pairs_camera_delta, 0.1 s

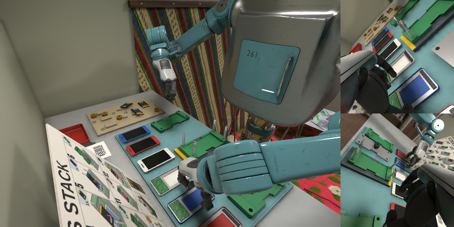R -5 -59 661, 0 86 52, 26 50 -83, 26, tips 16 18 106, 16 75 108, 6 44 75. L 56 197 443, 0 86 52, 57 43 -70, 40, tips 15 -9 116, 15 -85 117, 6 -43 74. Base. Camera 443, 0 -86 -52

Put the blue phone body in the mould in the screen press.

R: position x=+0 y=+0 z=+0 rotation rx=+0.1 ry=-0.1 rz=+0.0 grip=+1 thumb thumb_x=+0 thumb_y=+0 thumb_z=+0 index index_x=+0 index_y=+0 index_z=+0 middle middle_x=+0 middle_y=+0 middle_z=+0 | L: position x=-1 y=+8 z=+4 thumb thumb_x=+0 thumb_y=+0 thumb_z=+0 index index_x=+0 index_y=+0 index_z=+0 middle middle_x=+0 middle_y=+0 middle_z=+0
